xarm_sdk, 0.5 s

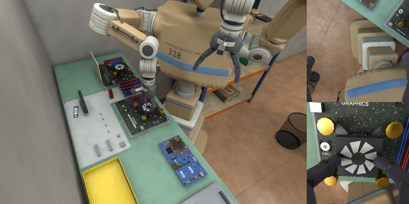R 298 -103 79, 0 0 -100, -56 -83 0, 47, tips 0 -33 146, 0 31 146. L 279 154 352, 0 0 -100, 0 -100 0, 126, tips 0 75 146, 0 -74 147. Base. Camera 846 180 719, -64 -30 -71, -45 89 3
right.set_servo_cartesian([298.4, -102.5, 78.5, -179.9, 0.2, -34.3])
right.set_gripper_position(320)
right.move_thumb(0.0, -33.1, 146.3)
right.move_index(0.0, 30.9, 146.5)
left.set_servo_cartesian([278.6, 154.1, 352.2, -179.9, 0.1, 0.0])
left.set_gripper_position(850)
left.move_thumb(0.0, 74.6, 146.0)
left.move_index(0.0, -74.0, 146.6)
base.move(0.0, 0.0, 0.0)

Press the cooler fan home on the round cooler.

right.set_servo_cartesian([306.1, -125.2, 98.0, -179.7, 0.3, -40.5])
right.set_gripper_position(0)
right.move_thumb(0.0, -15.4, 141.0)
right.move_index(0.0, 8.7, 137.9)
left.set_servo_cartesian([278.6, 154.9, 352.1, -179.9, 0.1, 0.0])
base.move(0.1, -0.1, 0.0)
